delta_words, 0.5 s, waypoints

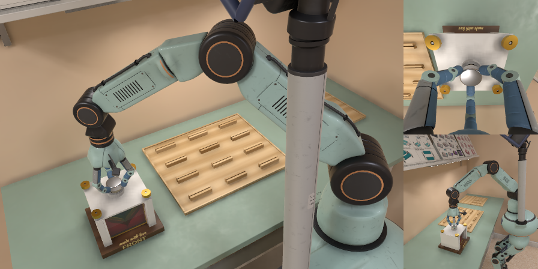R -269 698 672, 0 100 0, -100 0 2, 37, tips 0 -26 147, 23 13 146, -25 14 146. Base. Camera 876, -2 62 78, 100 4 0

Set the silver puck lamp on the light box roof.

R down 13 close 15t500508498i493496497m509493496
